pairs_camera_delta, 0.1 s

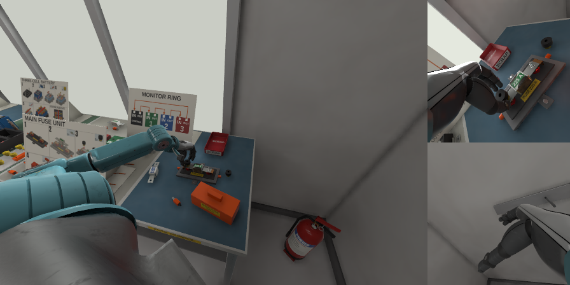R 543 138 155, 36 -16 92, 91 25 -32, 96, tips 15 -12 123, 21 106 124, 4 106 125. L -117 87 699, 0 79 61, -49 53 -69, 35, tips 16 -24 124, 21 -74 125, 4 -74 125. Base. Head 44 38. Camera 562, 0 -79 -61

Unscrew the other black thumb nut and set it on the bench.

R: position x=+0 y=+0 z=+0 | L: position x=-1 y=+1 z=-2 rotation rx=+0.0 ry=-0.1 rz=+0.0 grip=+1 thumb thumb_x=-1 thumb_y=+2 thumb_z=+0 index index_x=+0 index_y=+0 index_z=+0 middle middle_x=+0 middle_y=+0 middle_z=+0 | base forward=+0 left=+0 turn_left=+0.0
